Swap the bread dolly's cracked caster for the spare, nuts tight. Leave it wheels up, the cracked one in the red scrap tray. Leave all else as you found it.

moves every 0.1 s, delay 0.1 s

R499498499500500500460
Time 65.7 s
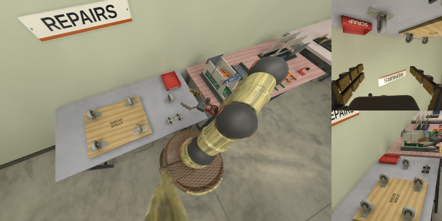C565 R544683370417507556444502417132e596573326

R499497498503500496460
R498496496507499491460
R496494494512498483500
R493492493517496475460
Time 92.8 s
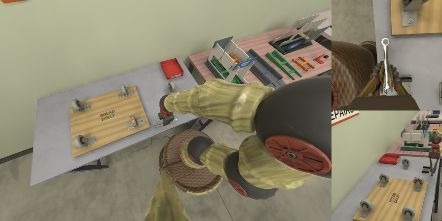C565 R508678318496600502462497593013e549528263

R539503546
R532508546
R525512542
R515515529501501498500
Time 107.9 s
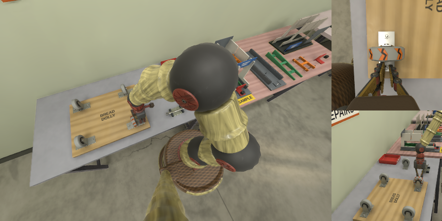C565 R464685322493600496448499585012e522534285

R502499499506439503500
R502499499506439503500
R502499499506439502500
R502499499505444502510
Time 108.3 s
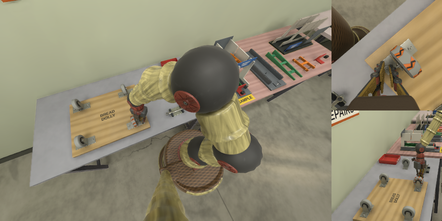C565 R464685322493600496401493514012e523535284

R502499499504464502508
R502499499502486501500
hold
hold
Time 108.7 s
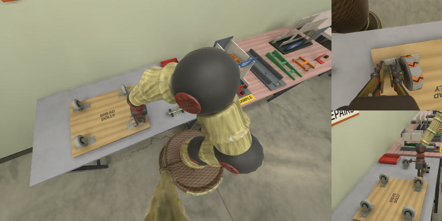C565 R464685322493600497405492471013e523535284

hold
hold
R502495499499505500500
R502492499499513500500
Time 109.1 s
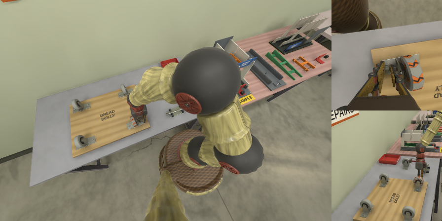C565 R464685322493600497404492472020e523535284

R502491500498532500500
R502494499496549499500
R501497499495559499500
R500498500495561498500
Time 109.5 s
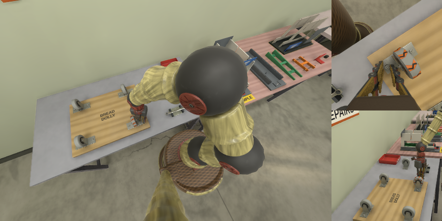C565 R464683322492600497403493523020e524534283

R500499500495561498500
R501499500495561499500
R503499499495561499500
R503498500495561499500
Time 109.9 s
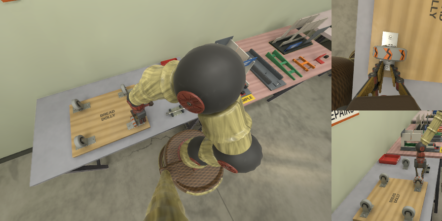C565 R464683322492600497456499590020e524534283

R502498500495561499500
R501498500495561499500
R501498499494561499500
R501498499494560499500
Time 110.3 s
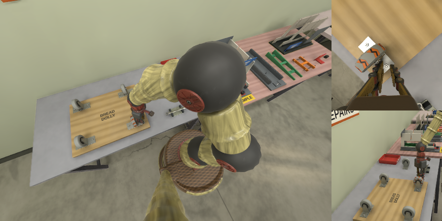C565 R464683322492600497541506591020e523533284

R501499499495560498500
R501499499495561498500
R501499499495561499500
R502498500495561499500
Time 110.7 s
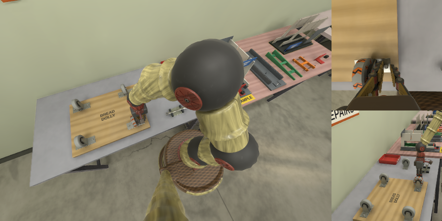C565 R464683322492600497596508526020e523533284

R502498500495561499500
R502498499495561499500
R501499499495561499500
R500498499495561499500
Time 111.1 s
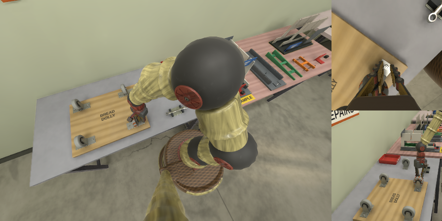C565 R464683322492600497582505442020e523532284

R499498499494561499500
R500498499494559499500
R501499499495553499500
R501498499497544499500
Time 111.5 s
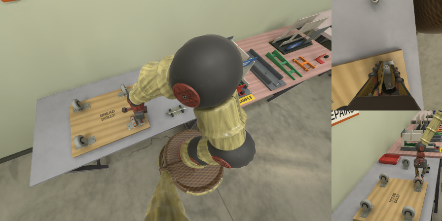C565 R464683322492600497510497401020e522532285

R502499499498527499500
hold
hold
hold
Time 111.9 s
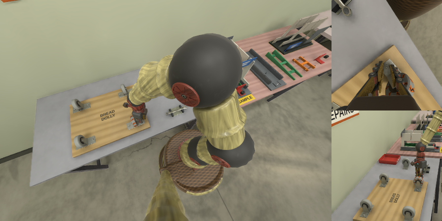C565 R464683322492600497477495403020e522531285

R501503499499508500500
R500506500499515500480
R500505500499512500500
hold
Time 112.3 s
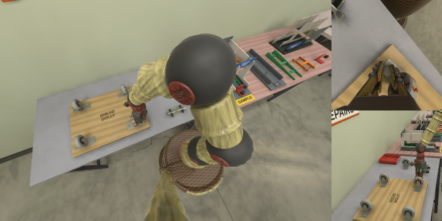C565 R463685322492600497465494406020e520532286

R502499499500501500500
hold
hold
hold
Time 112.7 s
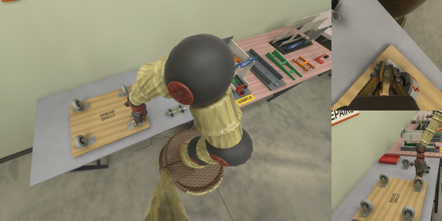C565 R464685322492600497463494407014e520532286

hold
hold
hold
R501498500500497500500
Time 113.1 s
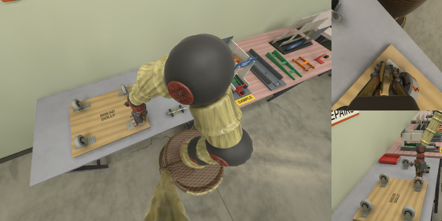C565 R464685322492600497463494407013e520532287

R501498500502485500500
R501498500503470501500
R502498500504454502500
R502498500505444502500
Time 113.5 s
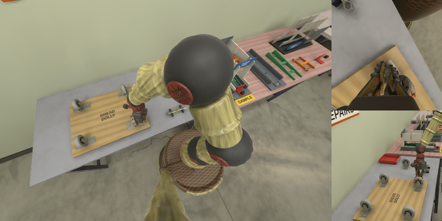C565 R464685322493600496492496400012e520532287

R501498500506440502500
R501498500506439503500
R501498500506439503500
R501498500506439503500
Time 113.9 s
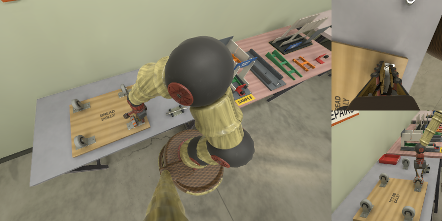C565 R464685322493600496570502429012e520533286

R501498500506439503500
R501498500506439503500
R501498500506439503500
R501498500506439503500
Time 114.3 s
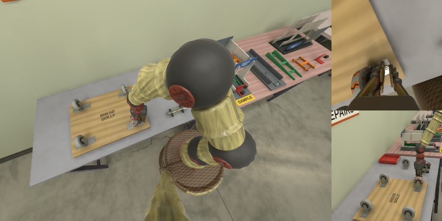C565 R464685322493600496599507509012e521534286

R501498500505439503500
R501498499505439503500
R501498499506439503500
R501498499506439503500
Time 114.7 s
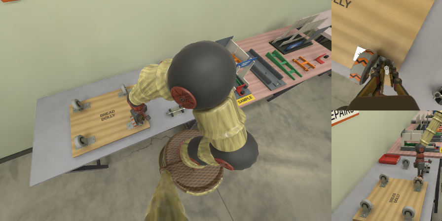C565 R464685322493600496556507582012e521534285

R501498499506440502500
R501498499506440502500
R501498499506439502500
R501498499506439502500
